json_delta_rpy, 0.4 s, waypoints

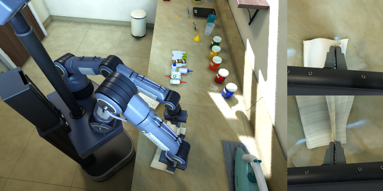R 189 -542 902, 1 0 -100, 54 -84 1, 2. L 373 -419 883, 18 -27 -95, 51 -80 32, 2. Camera -21 -589 1706, 36 44 -82, 79 -62 2

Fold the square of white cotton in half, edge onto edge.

{"right": {"position": {"x": -24.2, "y": 33.9, "z": 35.7}, "rotation": {"roll": 0.3, "pitch": 0.2, "yaw": -2.6}, "grip": 0.00}, "left": {"position": {"x": -15.6, "y": 29.5, "z": 37.3}, "rotation": {"roll": 5.9, "pitch": 4.0, "yaw": -2.5}, "grip": 0.00}}
